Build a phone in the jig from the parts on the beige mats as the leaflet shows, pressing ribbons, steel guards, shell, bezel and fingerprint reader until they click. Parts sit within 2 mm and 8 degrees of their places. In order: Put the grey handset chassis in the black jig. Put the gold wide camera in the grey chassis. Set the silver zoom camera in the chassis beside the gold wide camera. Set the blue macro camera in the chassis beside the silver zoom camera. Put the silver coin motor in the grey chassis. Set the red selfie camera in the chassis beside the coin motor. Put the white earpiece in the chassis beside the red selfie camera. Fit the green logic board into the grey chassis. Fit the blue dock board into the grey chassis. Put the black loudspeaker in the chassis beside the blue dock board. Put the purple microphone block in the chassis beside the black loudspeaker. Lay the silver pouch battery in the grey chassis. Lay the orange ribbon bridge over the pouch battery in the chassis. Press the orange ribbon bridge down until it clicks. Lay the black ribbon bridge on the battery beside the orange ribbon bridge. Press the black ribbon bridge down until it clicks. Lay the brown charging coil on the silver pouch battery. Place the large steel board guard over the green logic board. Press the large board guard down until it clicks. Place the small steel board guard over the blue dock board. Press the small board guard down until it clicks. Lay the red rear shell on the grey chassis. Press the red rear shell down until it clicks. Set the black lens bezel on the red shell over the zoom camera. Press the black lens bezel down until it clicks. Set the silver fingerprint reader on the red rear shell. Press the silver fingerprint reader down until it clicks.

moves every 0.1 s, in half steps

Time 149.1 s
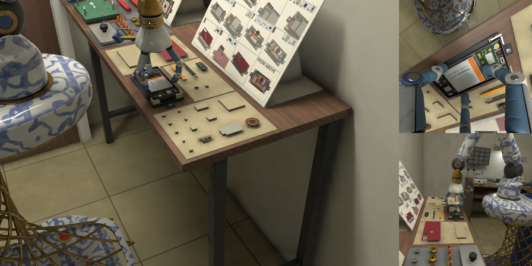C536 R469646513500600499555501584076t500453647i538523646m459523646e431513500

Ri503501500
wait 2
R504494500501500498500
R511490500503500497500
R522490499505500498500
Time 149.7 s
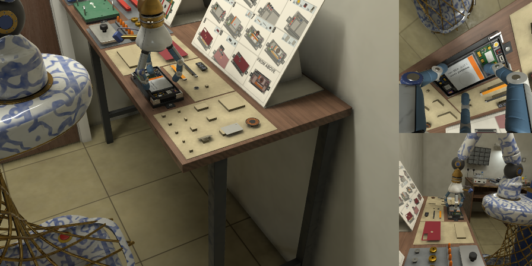C536 R470645513501600500555499584077t500453647i540523646m459523646e430512500

R533492499505500498500
R535498500506500496500
R530502500506500496500
R524502499506500496500
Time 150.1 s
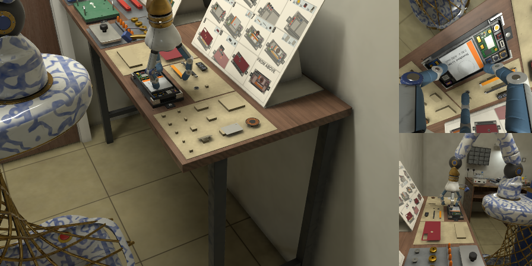C536 R477644513503600504555495584077t500453647i541523646m459523646e433513497

R520502500506500496500
R513502501
R506504500503500497500
hold
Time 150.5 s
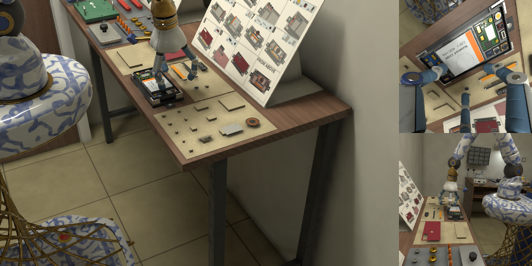C536 R480645513505600507554491583077t500453647i541523646m459523646e435513495

hold
R500500500
hold
hold
R499500502
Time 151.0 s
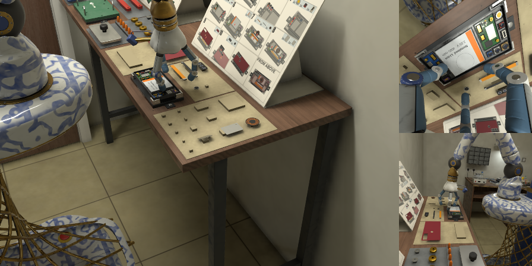C536 R480645513506600508554490583077t500453647i541523646m459523646e436514495

hold
R498500504
hold
hold
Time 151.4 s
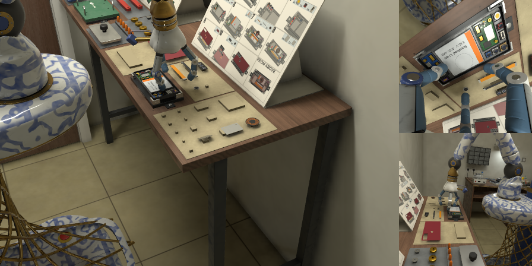C536 R480645514506600508554490583077t500453647i541523646m459523646e436514496

R500498500
R500494500
R498490499
R494492500499500502500
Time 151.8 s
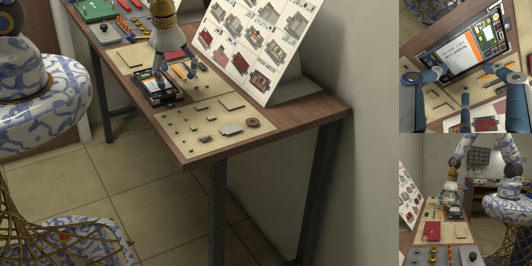C536 R480644513506600508554490583077t500453647i541523646m459523646e435513495

R486496498497500503500
R475502498494500504500e486498518
R467504497494500504500
R465504496491500505500
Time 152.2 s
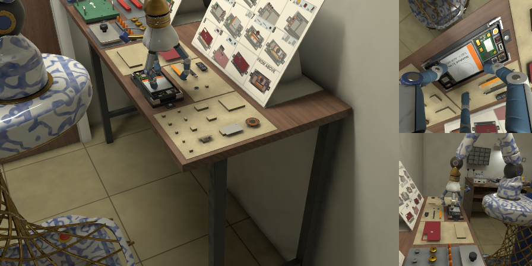C536 R474644513503600504555495584077t500453647i541523646m459523646e432512498

R469502496491500505500
R477502499494500504500
R486502498497500503500
R492500499497500503500
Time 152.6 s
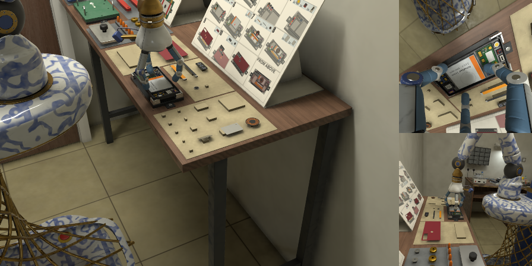C536 R470645512500600500555500584077t500453647i541523646m459523646e430512500

hold
hold
hold
hold
R500496500500484500500
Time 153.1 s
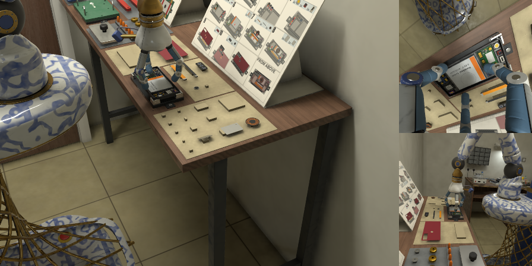C536 R470645512500600499554501584077t500453647i541523646m459523646e430512500

R501492503502468501500
R504490506502462501500
R507488509502462501500t500503499i497499500m503499500
R512488518500462500500t500508494i493496494m507496494
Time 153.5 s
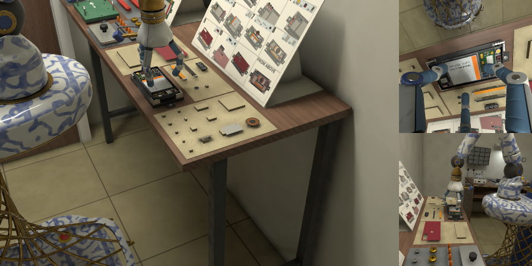C536 R471642514500600500529500596074t500455646i539523646m461523646e430511498

R515490521500462500500t500511490i490494489m510494489
R519494527502462501500t500512488i489494488m511494488
R520494530502462501500t500511492i490495492m510494492
R520496530502462501500i491495496m510495496
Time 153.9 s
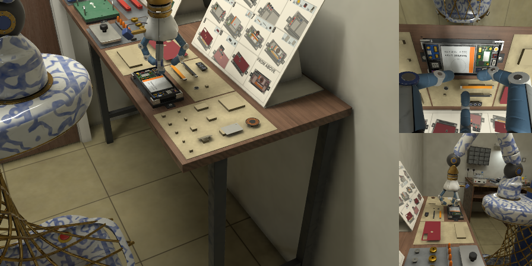C536 R475641520499600500501500600043t500470634i526515634m474515634e432512498

R520498530500462500500i492495499m509495499
R522500531499462502500t500502499m505497499
R522502531501462503500t500504500i495497500m505497500
R520508530502462501500t500506500i495497500m504497500
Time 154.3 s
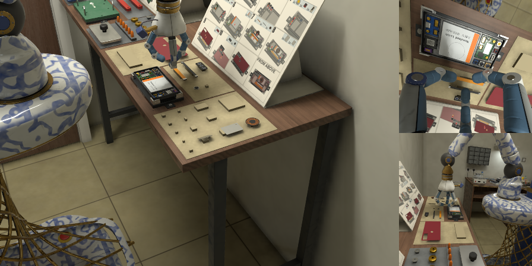C536 R479641526497600500473499596029t500475633i518510633m482511633e436515499

R519510527500462500500t500506500m503498500
R519514527500462500500t500505500
R517516527502462501500t500501499i499500499
R515520521502462501500t500501499i497498498m504498498
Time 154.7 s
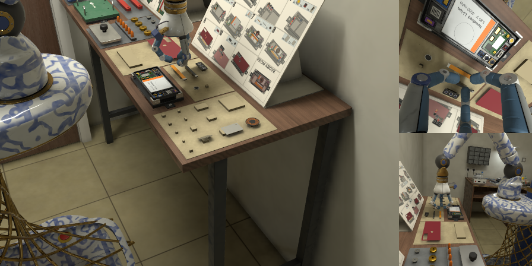C536 R483644532497600500447499585021t500480633i515509633m484509633e441519501

R511524515500462500500t500502500i500500499m501500500
R506524511500462500500t500501500i499499499m502499499e517518511
R502520505500462500500t500502500i502501501m499501501
R500516500499462502500t500501500i501501501
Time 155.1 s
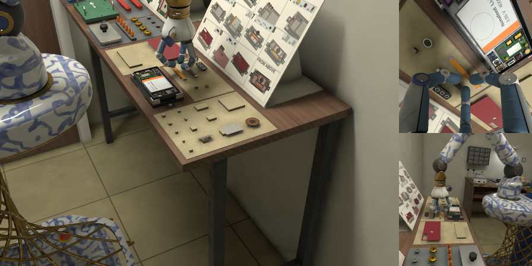C536 R484649534496600498426499567019t500482632i515508632m486509632e445523503

R501510498499464502500
R500504500500476500500
hold
hold
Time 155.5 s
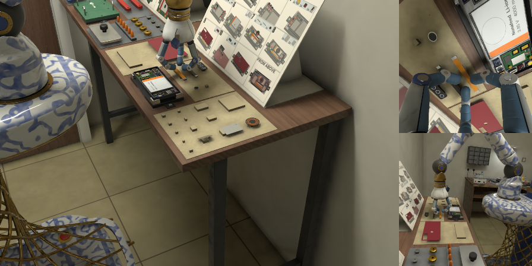C536 R484650534496600497417498556019t500482632i515509633m485509633e447524503

R500500500
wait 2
R500504500
R500510500
R500512500
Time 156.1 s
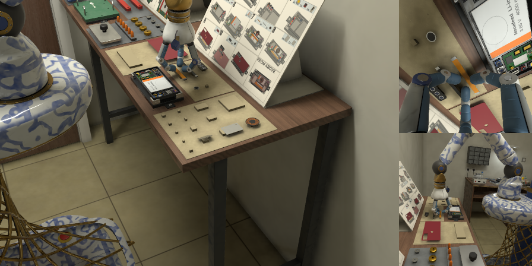C536 R484652534496600497417498556019t500482632i515509633m485509633e447525503

R500512500
R500510500500498500500
R500508500
hold
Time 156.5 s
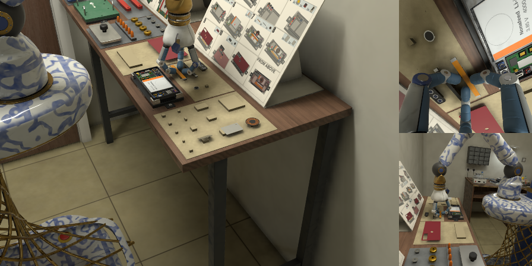C536 R484654534496600497417498555019t500482632i515509633m485509633e448526504

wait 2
Rt500505500i496497500m504497500
Rt500502499i497498498m503498498
Rt500501500i499499500m502499500
Rt500501500i499499500m501499500
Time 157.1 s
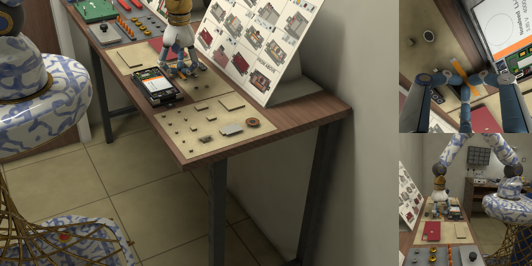C536 R484654534496600497417498555013t500485632i513507632m488507632e448526504

Rt500502499i498499499m502499499
Rt500500501i500500501m500499500
Rt500501500i498499499m503499499
Ri498499499
Rm503499499
Rt500502499i497499499
hold
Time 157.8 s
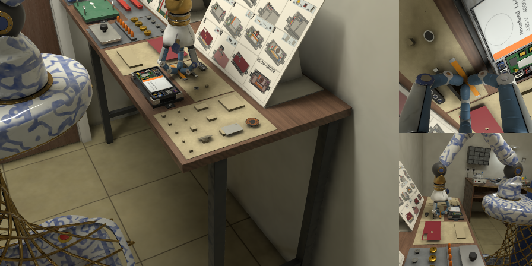C536 R484654534496600497417498555010t500487632i512507632m489506632e448526504

hold
R500498500
R498496499
R499488497
R497482497499500502500i497498498
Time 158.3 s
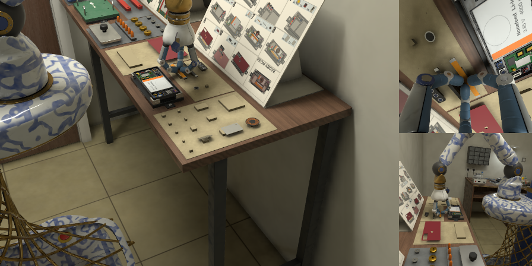C536 R484652533496600497417498555008t500487632i511507632m490505632e448525503

R490476487m502499499
R481476477499500502500
R469478461498502504500
R461484449
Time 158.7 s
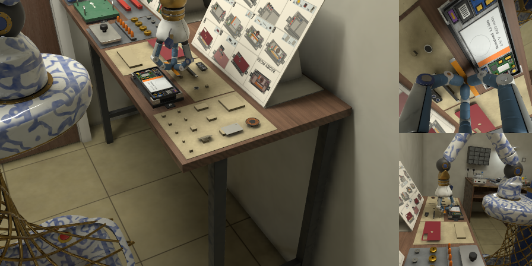C536 R479647527494600497417497556008t500487632i511506632m490505632e444521499

R452492439498500504500
R446498432498500504500
R450500438498500504500i498499499
R459502448
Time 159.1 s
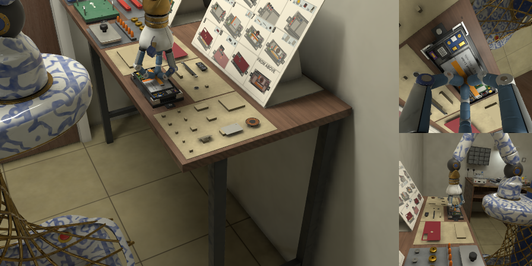C536 R468647514493600496417496556008t500487632i511506632m490505632e440515493

R472506464497500503500
R481508477
R491506490
Rm501500500
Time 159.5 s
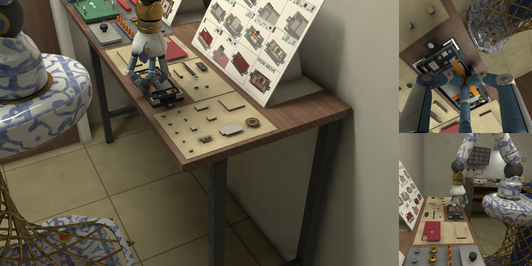C536 R465648510492600495417496556008t500487632i511506632m490505632e439514491

hold
hold
hold
R500504500i499500500m501501500
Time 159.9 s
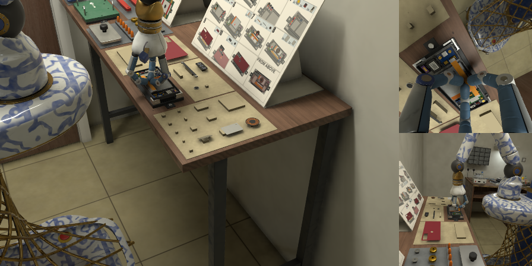C536 R465648510492600495417496556008t500487632i511506632m490505632e439514491

R500510500m500501500
R502510501t500500501
R502506501
R500502500500502500500
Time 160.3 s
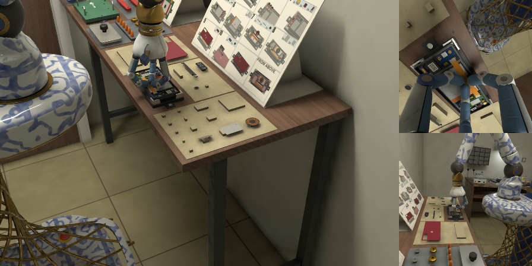C536 R465650510491600495418496556008t500488632i511507632m490505632e440515492

hold
Rt500499500
hold
hold
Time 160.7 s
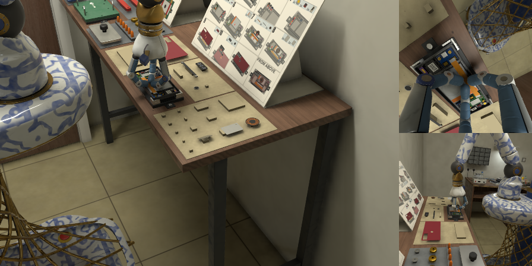C536 R465650510491600495418496557008t500487632i511506632m490505632e440515492

Ri500499500
Rt500498500i502501500m498502500
Rt500496500i504502500m495503500
Rt500495501i505503501m495504501
Rt500496501m496503501
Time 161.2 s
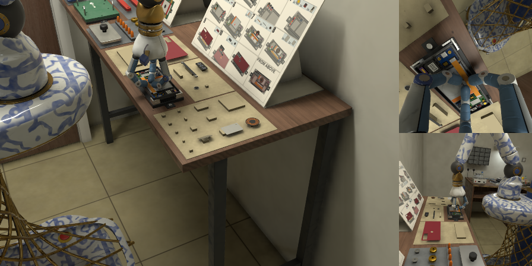C536 R465650510491600495418496557015t500484632i513508632m487507632e440515492

Rt500497501i504502501m497502501
Rm497502501
Rt500498501
Ri502501501
Rm498501501
hold
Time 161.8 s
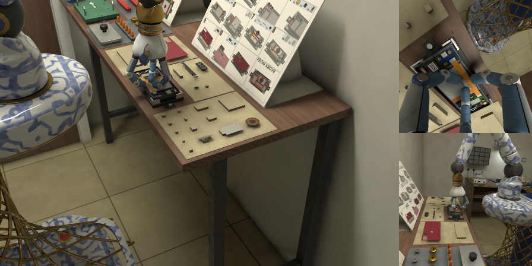C536 R465650510491600495418496557021t500482632i516509632m484509632e440515492

R501500498502500501500
R502494496t500499501
R501490492504500500500i500500501m499500501
R503490484509500499500t500501500m500499500
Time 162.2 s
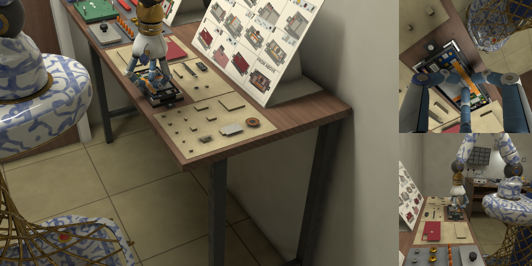C536 R465649509491600498418494557023t500481633i517510633m483510633e439514490

R504494480509500499500i499499500m501499500
R506500481509500499500i499499499
R504504486509500499500
R501506492507500499500
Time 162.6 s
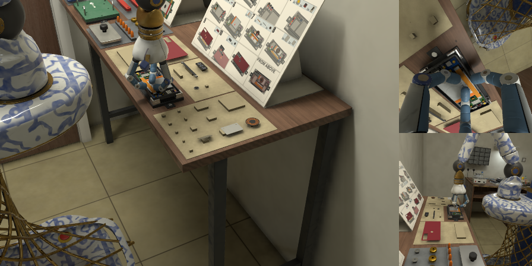C536 R466649506492600504418491556021t500482633i516509633m484509633e440514484

R502504496504500500500
hold
hold
hold
R498500499
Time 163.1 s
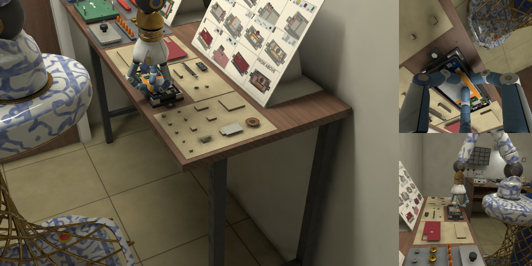C536 R466649506492600505418490556021t500482633i516509633m484509633e441514482

R496500498
R496500498
hold
R500494500
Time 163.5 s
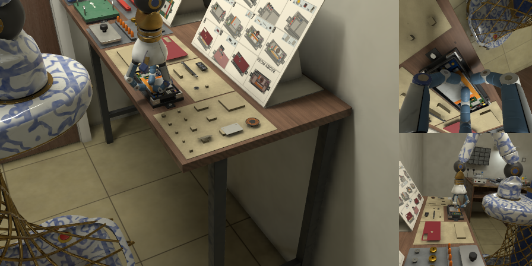C536 R465649505492600505418490556021t500482633i516509633m484509633e441514482

R500490500501500498500
R498492504499500497500
R496496509498500495500
R493500517495500491500
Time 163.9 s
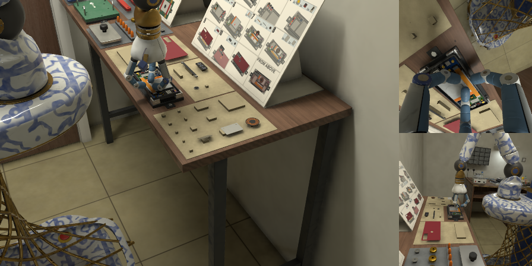C536 R465648506494600505418492556020t500482633i516509633m484509633e439512483

R491502520493500491500
R493502517493500491500
R495500511
R498500506497500497500
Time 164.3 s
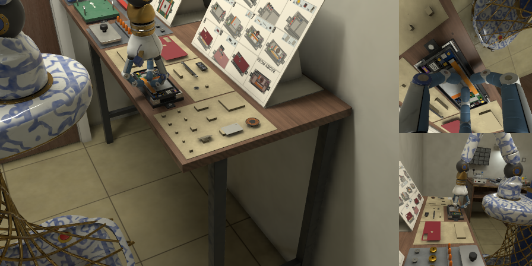C536 R464648509500600501417499556020t500482633i516509633m484509633e435512489

R499500502
hold
hold
hold
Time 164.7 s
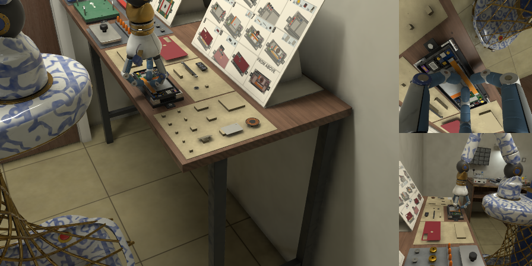C536 R464648510501600500417500557020t500482633i516509633m484509633e435512490

R505498493502500501500
R508498486505500504500
R510500481505500509500
R510504481506500511500
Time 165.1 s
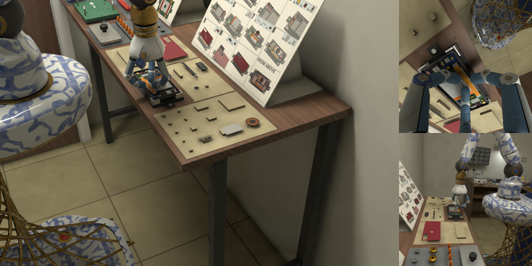C536 R465648507496600503418496556020t500482633i516509633m484509633e437512486

R507506488507500509500
R503506493506500507500
hold
hold
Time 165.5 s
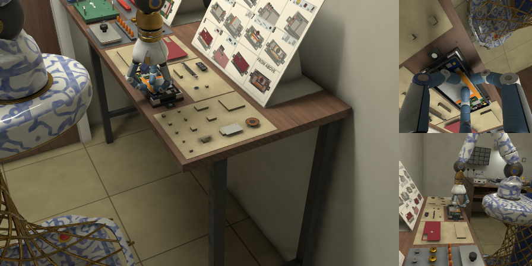C536 R466649506492600506418490556020t500482633i516509633m484509633e441514482

hold
R498500499
R496500498
hold
hold
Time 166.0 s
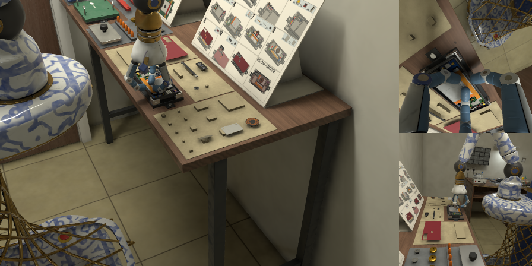C536 R465649505492600506418491556020t500482633i516509632m484509633e441514482

R500494500
R500490500
R498492506499500497500
R495496511496500494500
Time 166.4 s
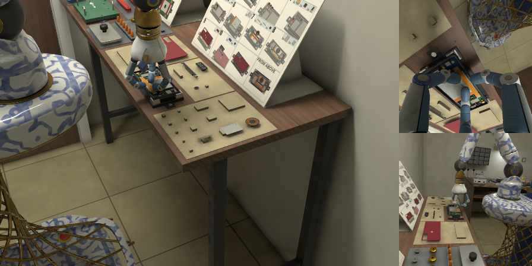C536 R465648506494600505418492556020t500482633i516509632m484509633e439513482

R493500517492500492500
R492502518493500491500
R493502517495500491500
R495500511496500494500
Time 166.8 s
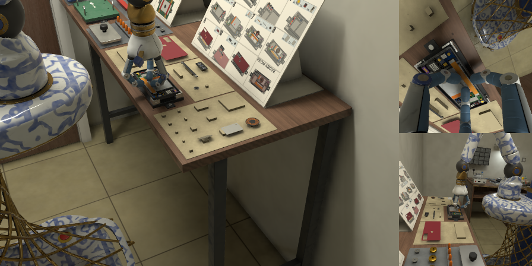C536 R464648509500600501417499556020t500482633i516509633m484509633e436512489

R498500506497500497500
hold
hold
hold
hold
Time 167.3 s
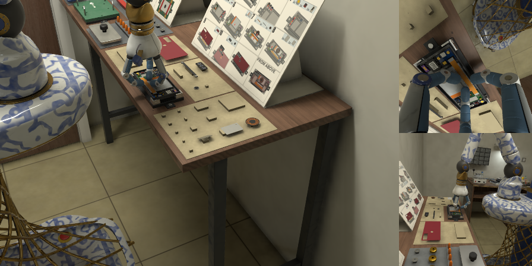C536 R464648510501600500417501556020t500482633i516509632m484509633e435512490

R503498493501500503500
R509498484504500506500
R510500481506500507500
R510504481507500509500
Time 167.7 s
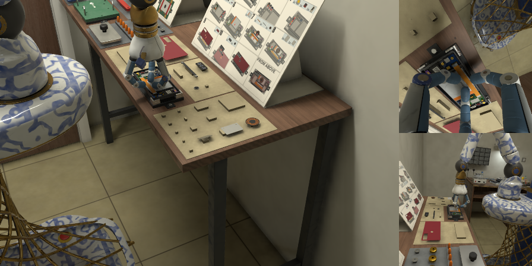C536 R465648507497600503417496556020t500482633i516509633m484509633e437512486

R507506488507500509500
R505506493506500507500e516508487
Re505504498
hold
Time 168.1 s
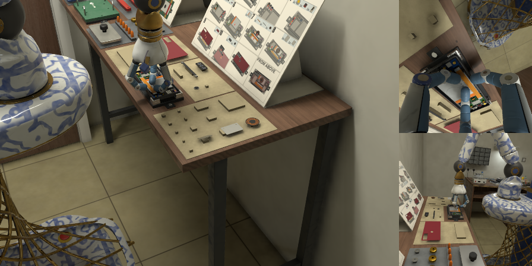C536 R466649506493600506418491556020t500482633i516509633m484509633e441514483

hold
R501500498
hold
R496500498
R494500498499500502500
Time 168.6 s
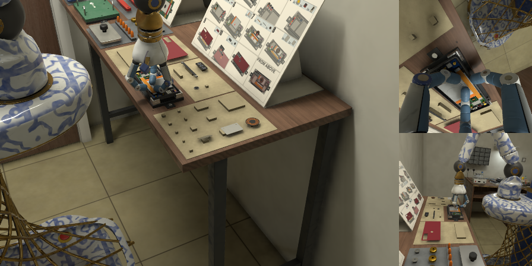C536 R466649505493600506418491556020t500482633i516509632m484509633e441514482

hold
hold
R500494500
R500490500
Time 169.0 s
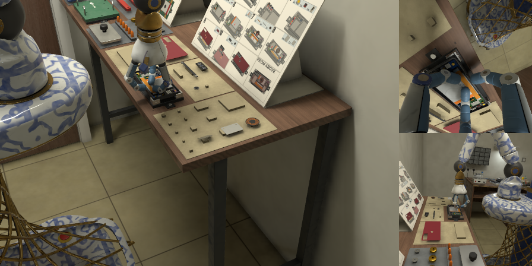C536 R465649505492600506418490556020t500482633i516509633m484509633e440513482

R498492506499500497500
R495496511496500494500
R493500517493500491500
R492502518493500491500
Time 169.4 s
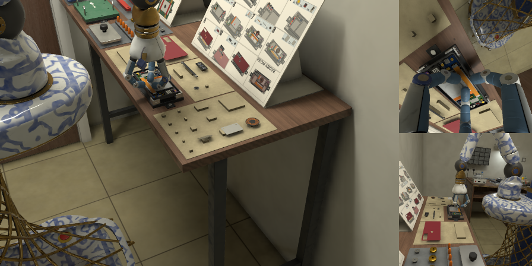C536 R465648507496600503418495556020t500482633i516509633m484509633e437512486

R493502517495500491500
R495500511497500492500
R498500506
R499500502498500499500
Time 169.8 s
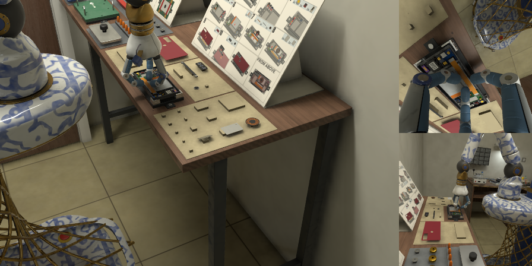C536 R464648510501600500417501556020t500482633i516509632m484509633e435512490

hold
hold
hold
R500496500500502500500
R500494500
